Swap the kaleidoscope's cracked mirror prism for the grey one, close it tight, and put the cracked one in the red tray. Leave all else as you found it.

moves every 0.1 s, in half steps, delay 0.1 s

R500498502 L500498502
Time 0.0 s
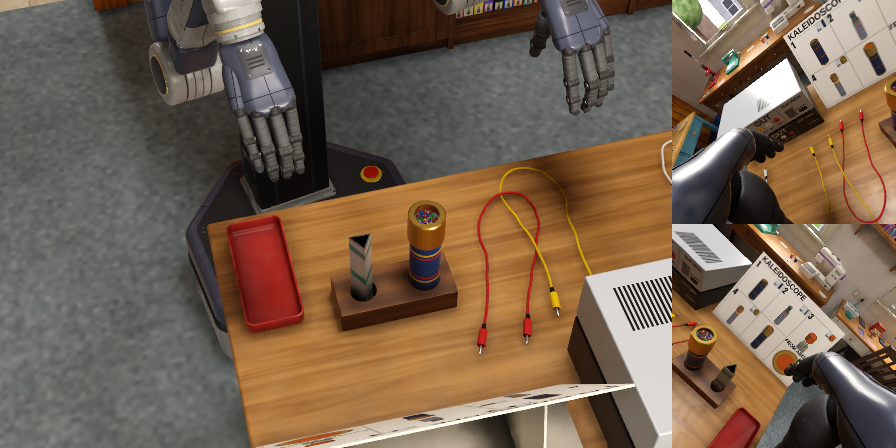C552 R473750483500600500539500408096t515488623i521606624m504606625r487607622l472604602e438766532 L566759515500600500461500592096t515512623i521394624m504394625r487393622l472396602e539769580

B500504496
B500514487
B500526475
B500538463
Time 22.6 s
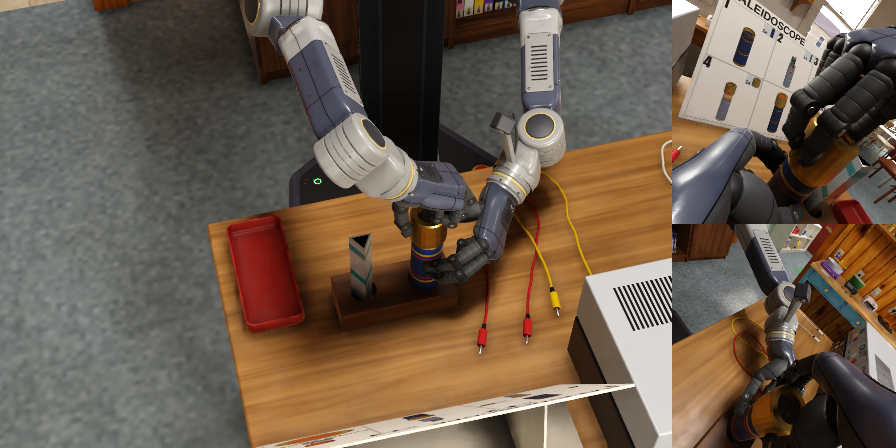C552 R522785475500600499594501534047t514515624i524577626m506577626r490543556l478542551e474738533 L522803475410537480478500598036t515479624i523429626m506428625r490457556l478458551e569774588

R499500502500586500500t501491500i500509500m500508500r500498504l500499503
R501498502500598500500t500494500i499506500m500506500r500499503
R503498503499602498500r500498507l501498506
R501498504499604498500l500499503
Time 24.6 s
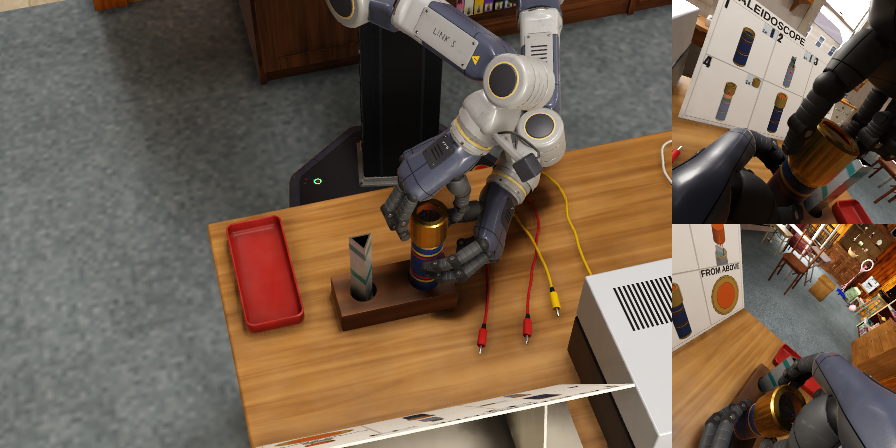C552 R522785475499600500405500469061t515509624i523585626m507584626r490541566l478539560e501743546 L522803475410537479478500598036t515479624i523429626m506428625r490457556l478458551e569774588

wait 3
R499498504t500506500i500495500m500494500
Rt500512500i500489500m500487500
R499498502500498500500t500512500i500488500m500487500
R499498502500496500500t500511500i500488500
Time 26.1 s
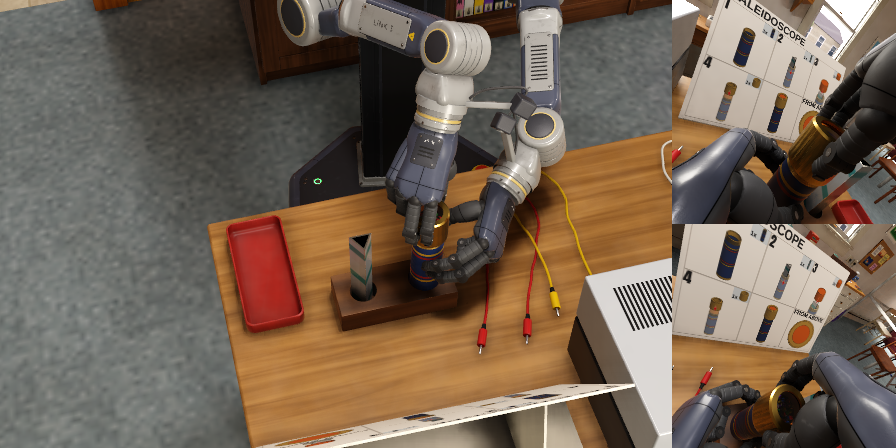C552 R522785475500600501470500405043t516518624i524576625m506575625r490541561l479540556e484761556 L522803475410537479478500597036t515479624i523429625m506428625r490457556l478458551e569775588

R501500502499396498500
R499500502499396498500r500501497l500501498
R498500501500396500500
R500500500500394500500
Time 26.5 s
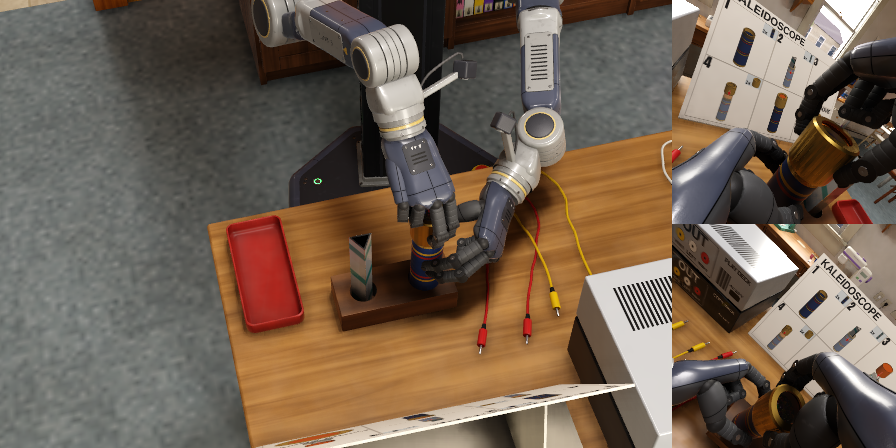C552 R522785475499600501548501412043t515518624i524576625m506575626r490541558l479541553e473765559 L522803475410537479478500597036t514479624i523429625m506428625r490457556l478458551e569774588

R501500502499394498500r499501498l500501498
R501500502499396498500
R501500502499396498500
R501500504499398498500
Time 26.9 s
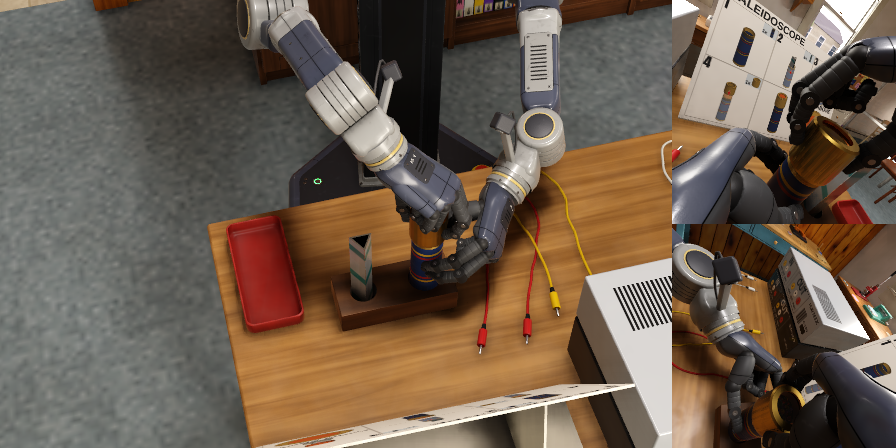C552 R522785475499600500596501473043t516518624i524575625m506575626r490542556l478542551e468757548 L522803475410537479478500597036t515479624i523429625m506428625r490457556l478458551e569774588

R501500504499410498500
R503500503502426499500
R503500503500436500500
R501500504499458498500
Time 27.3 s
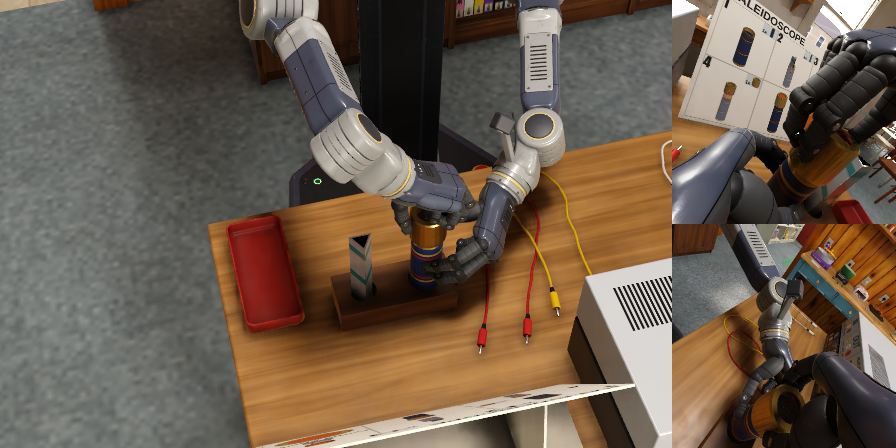C552 R522785475499600500593501537043t516518624i524575625m506575626r490542556l478542551e472740534 L522803475410537479478500597036t515479624i523429625m506428625r490457556l478458551e569775588

R501500504499484498500
hold
hold
Rt500522495i499489498m500489497r500501500
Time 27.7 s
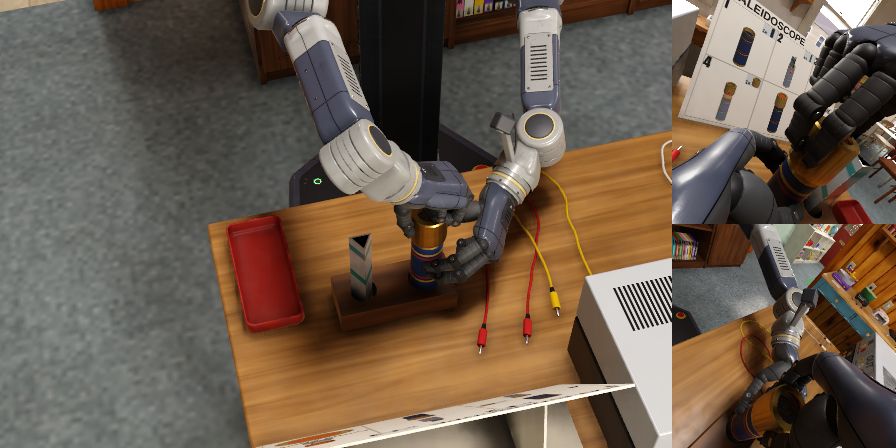C552 R522785475500600500587500548043t516518624i524575625m506575626r490542556l478542551e476733530 L522803475410537479478500597036t515479624i523429625m506428625r490457556l478458551e569775588

R501500504502504499500t500504500i500498500m500498500r500501500
R501500504502512499500t500499500i500501500m500501500r500499500
R499500502500526500500t500498500i500503500m500503500r500499500
R499500502500550500500t501498500i500504500m500504500
R499500502499572498500t501495500i500506500m500506500r500500501l500499501
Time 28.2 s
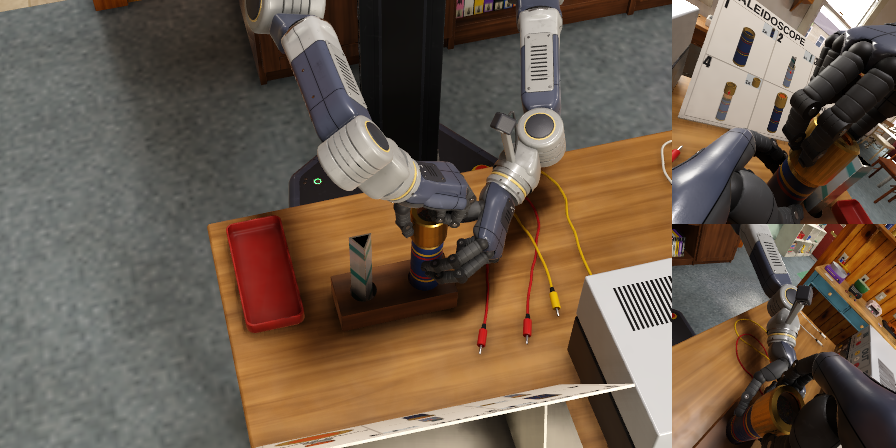C552 R522785475499600500592500539048t515515625i524577625m506577626r490542556l478542551e474737532 L522803475409537480478500598036t515479624i523429625m506428625r490457556l478458551e569775588

R499498502499588498500t500492500i500507500m500507500r500499504
R499498502500598500500t500495500i500504500r500501505l501498505
R501498504500602500500t499498500m500503499r500499506l501499504
R503498503500604500500t500501500l501498504
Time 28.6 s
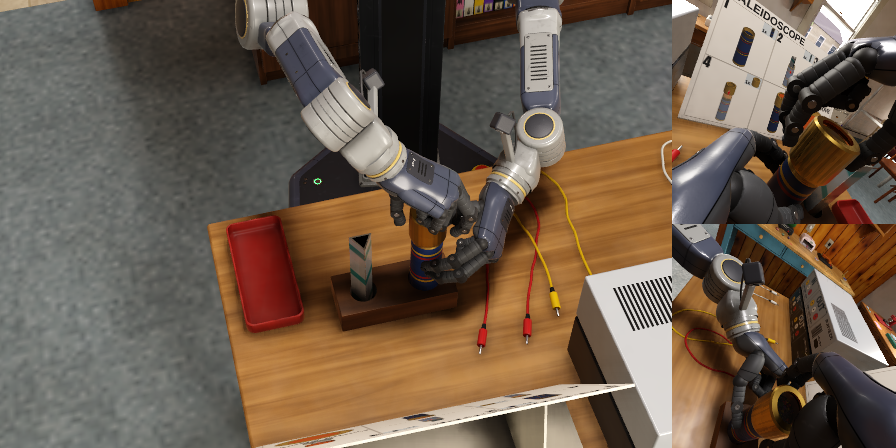C552 R522785475500600500597500476062t515508625i524584625m506584626r490541559l478540553e468755546 L522803475410537480478500598036t514479624i523429625m506428625r490457556l478458551e569775588

R502498501500604500500r500500503l501499503
R501498502499604502500r500500502
R501500502499604502500r500500502l500500502
R502500501501604502500
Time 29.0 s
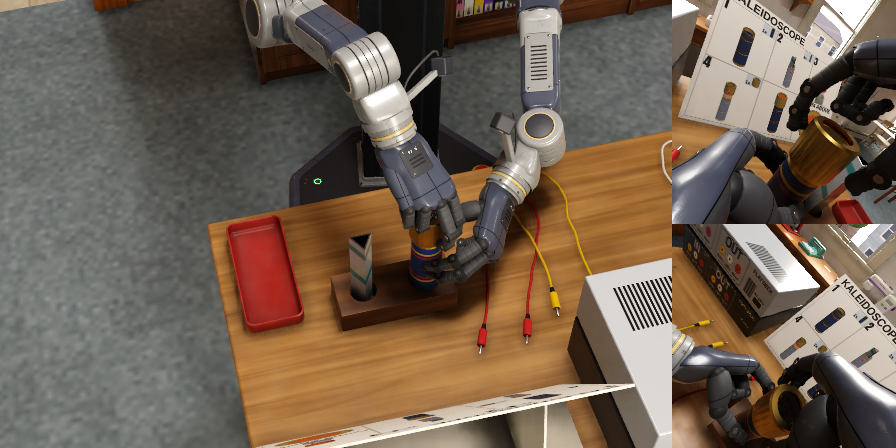C552 R521785475500600500550500413061t515509625i524584625m506585625r490541564l479539558e471765558 L522803475410537480478500598036t515479624i523429625m506428625r490457556l478458551e569775588

R502498501501604502500r500500501l500500501
R502498499501604502500r500500501
R502500501501606502500
R502498501501606502500e567446455
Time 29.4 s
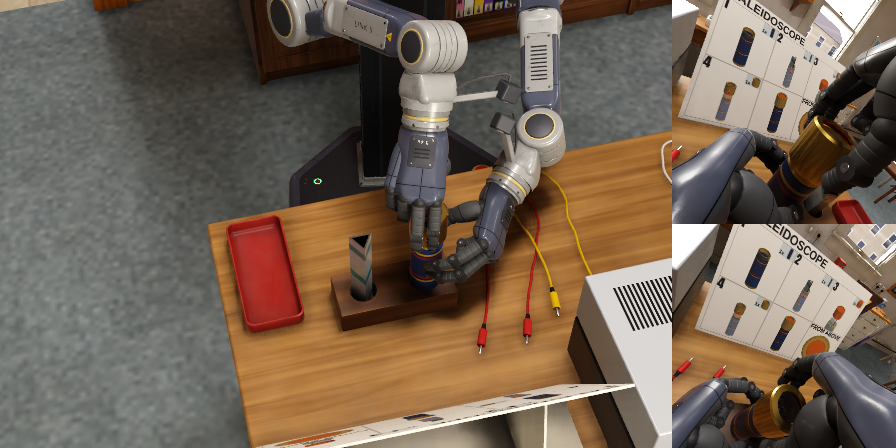C552 R522785475501600500473501404061t515509625i524584625m506585625r490540566l479539559e481762557 L522803475410537480478500598036t515479624i523429625m506428625r490457556l478458551e569774588

R501496502501602502500
R499496502501596502500
R501498504501580502500
R501498504501544502500
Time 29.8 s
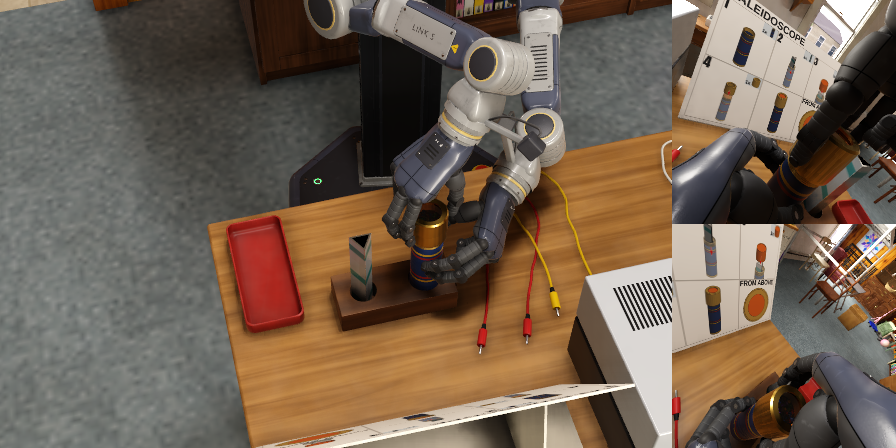C552 R522785475501600500413501451061t515509625i524584625m506585625r490540566l479539559e496749548 L522803475410537480478500598036t515479624i523429625m506428625r490457556l478458551e569775588

hold
hold
R499498502
Rt500505500i500494500m500494500
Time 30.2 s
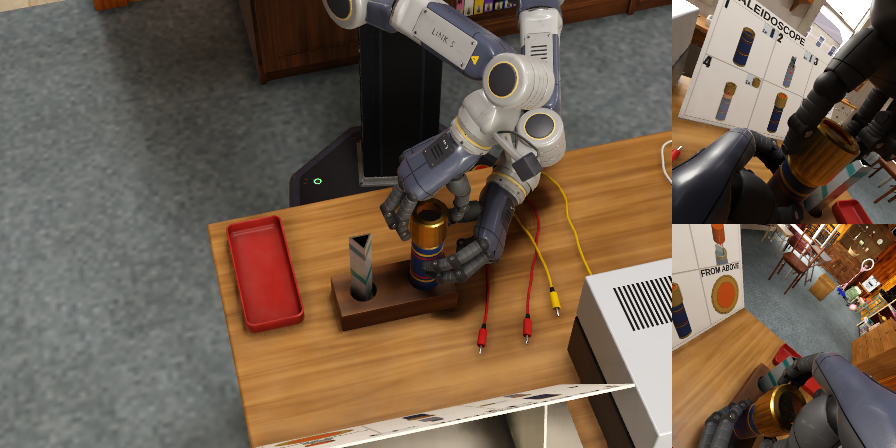C552 R522785475500600500405500469061t515509625i524584625m506585625r490540566l479539559e501744545 L522803475410537480478500598036t515479624i523429625m506428625r490457556l478458551e569775588

Rt500511500i500488500m500488500
Rt500511500i500488500m500488500
R499498502500498500500t500511500i500489500m500488500
R499498502500494500500t500507499i499496499m500497499
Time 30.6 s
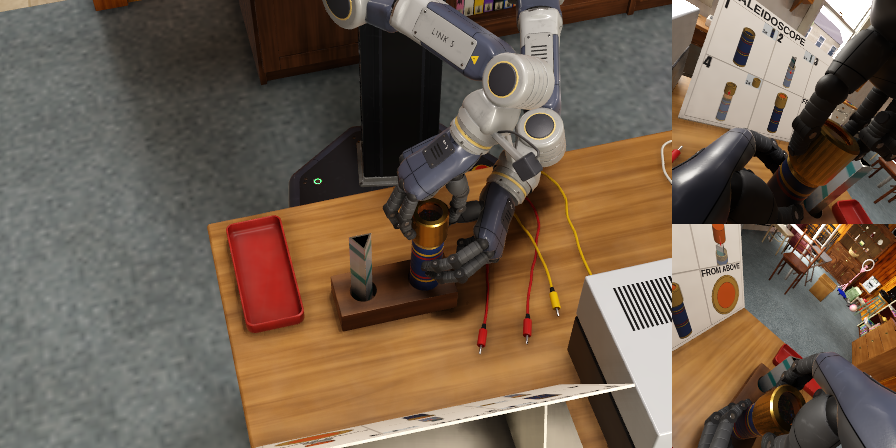C552 R522785475500600500405500469046t515515625i524576626m506576625r490540566l479539559e501744545 L522803475410537479478500598036t515479624i523429625m506428625r490457556l478458551e569775588

R501500502500486500500t501522495i498491498m500492497r500500497l500501498
R501500502500468500500t502535490i498485496m500487495l501500497
R499498502499434498500t502535489i498482495m500484494r500500497l501501497
R499498502499406498500t502536489i498479495m500481494r500500497l501501498
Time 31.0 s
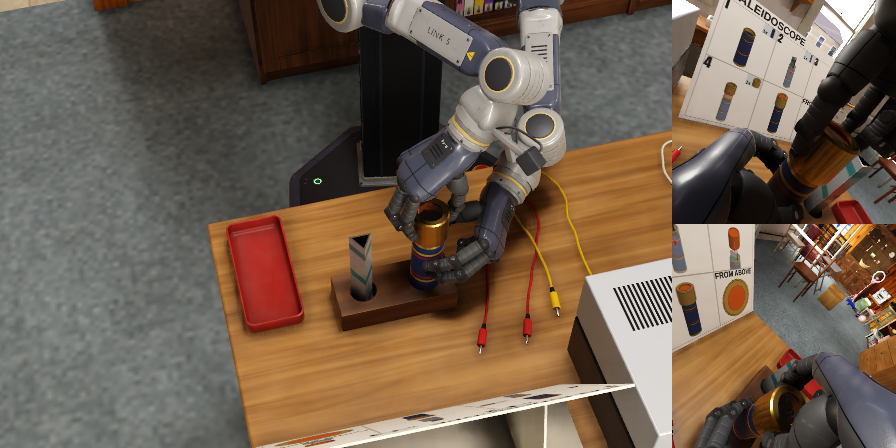C552 R522785475500600500410500457044t516517624i524576626m506576625r490541564l479539557e498747547 L522803475410537479478500598036t515479624i523429625m506428625r490457556l478458551e569775588

R499498502500398500500r500500497l500500498
R499498502500396500500r500500497l500500498
R499498502500396500500r500500497l500500498
R501498502500396500500
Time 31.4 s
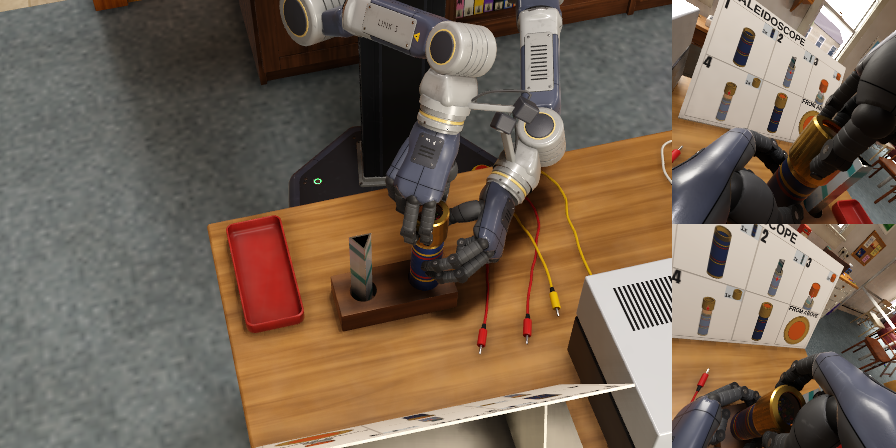C552 R522785475500600501464501407043t515517625i525574625m506575625r490540560l479539554e483761556 L522803475410537479478500597036t515479624i523429625m506428625r490457556l478458551e569775588

R501500502499396498500r500501497l500501498
R499500502499394498500e453500494
R498500501499394498500
R500500500499396498500
